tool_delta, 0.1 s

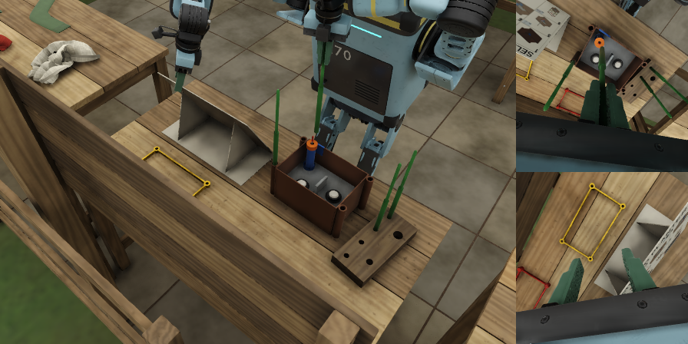R -236 802 1043, -31 95 -1, -8 -1 100, 53. L 176 686 987, 2 100 -3, 92 -3 -39, 8. Base. Camera 1195, 0 76 65, 100 0 0

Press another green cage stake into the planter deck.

R500500500 L529468526501500505492 B500500500
